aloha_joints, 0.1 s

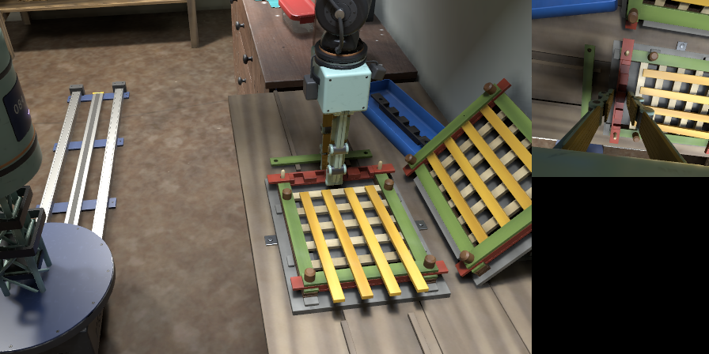R joints 22 53 95 0 31 -22, 805 -312 41, 1 0 -100, 0 -100 0, 34. Torso joints 165. Camera 563 -1142 706, 10 77 -63, 99 -13 -1
[0.384, 0.925, 1.662, 0.004, 0.544, -0.391, 0.19, 0.165]

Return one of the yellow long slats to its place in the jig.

[0.384, 0.923, 1.663, 0.004, 0.545, -0.391, 0.19, 0.165]
